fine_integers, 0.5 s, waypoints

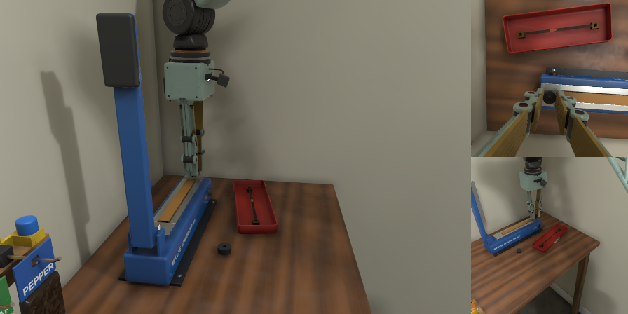R 906 -350 103, 0 0 -100, 7 100 0, 24. Camera 692 451 400, 13 -94 -32, -99 -14 1
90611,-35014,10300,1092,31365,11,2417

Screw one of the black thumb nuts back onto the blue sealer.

90514,-35046,10293,13392,28435,-14,1960
